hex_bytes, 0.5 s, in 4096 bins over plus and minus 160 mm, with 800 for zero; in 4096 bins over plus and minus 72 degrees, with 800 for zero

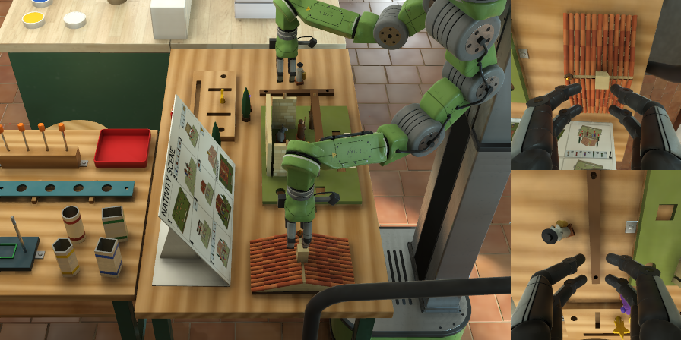R 101 1304 1701, 0 100 0, 2 0 -100, 29, tips 18 -22 147, 18 23 146, -18 22 147, -18 -22 147. L 107 1258 1020, 0 100 0, 3 0 -100, 41, tips 18 28 147, 18 -29 146, -18 -29 146, -18 29 147. Base. Camera 1383, 0 71 70, 100 -1 0

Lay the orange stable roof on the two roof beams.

8057FBA9180180580DC528008157FD8007F38008007EB7FF8008177FC800800800800800800ACE800800800800800800800800800800800800800800800
